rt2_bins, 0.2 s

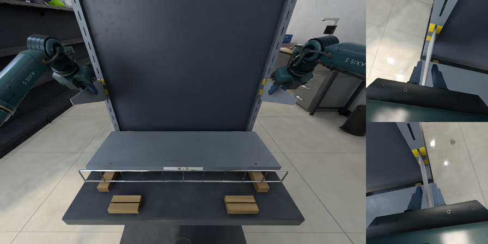R 683 -385 295, 55 0 -84, 0 -100 0, 25. L 679 383 296, 54 0 -84, 1 -100 1, 25. Base. Head 0 34. Camera 118 0 527, 83 0 -56, 0 -100 0

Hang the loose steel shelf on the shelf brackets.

0 116 127 147 130 128 128 182 116 128 147 128 127 128 182 128 128 128 128 128
